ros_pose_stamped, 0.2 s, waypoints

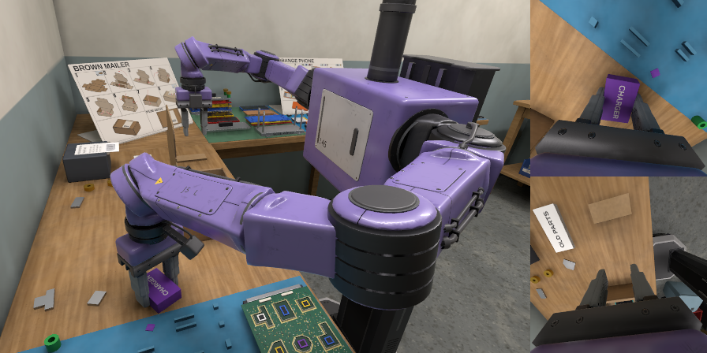R 403 -334 141, 0 0 -100, -100 -4 0, 42. L 531 134 15, 0 0 -100, 85 52 0, 47. Base. Camera 503 572 455, -31 -84 -45, -95 31 6
right_pose: {position: {x: 0.4032, y: -0.3343, z: 0.1412}, orientation: {x: -0.719, y: 0.695, z: 0.001, w: 0.001}}
right_gripper: {position: 0.0416}
left_pose: {position: {x: 0.5307, y: 0.1339, z: 0.0149}, orientation: {x: -0.488, y: -0.873, z: -0.002, w: 0.001}}
left_gripper: {position: 0.0470}
base: {forward: 0.0000, left: 0.0000, turn_left: 0.000}

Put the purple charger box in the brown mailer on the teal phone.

right_pose: {position: {x: 0.4034, y: -0.3340, z: 0.1412}, orientation: {x: -0.719, y: 0.695, z: 0.001, w: 0.001}}
left_pose: {position: {x: 0.5191, y: 0.1335, z: 0.0517}, orientation: {x: -0.480, y: -0.877, z: -0.002, w: 0.001}}
left_gripper: {position: 0.0446}
